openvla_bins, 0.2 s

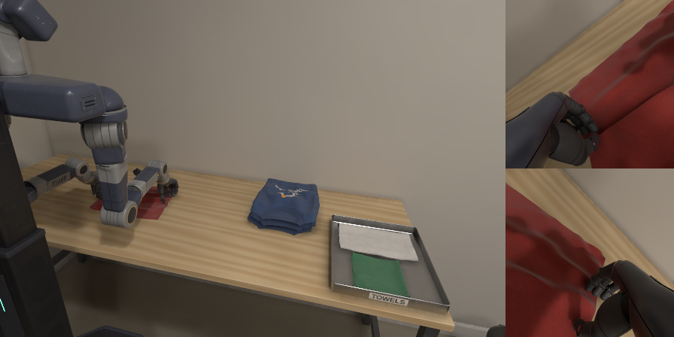R -417 140 1453, -4 91 40, 4 -40 91, 44, tips 15 17 124, 21 76 126, 4 76 125, -13 77 122, -28 79 109. L -713 135 1440, -3 91 41, -3 41 -91, 2, tips 15 -41 122, 21 -57 124, 4 -58 124, -12 -55 121, -28 -57 109. Base. Camera 734, 4 -92 -40

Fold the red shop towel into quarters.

128 128 128 128 128 128 101 128 132 128 128 123 127 128 124 128 128 124 128 128 123 128 128 128 128 128 128 128 0 128 128 128 128 128 128 128 128 128 128 128 128 128 128 128 128 128 128
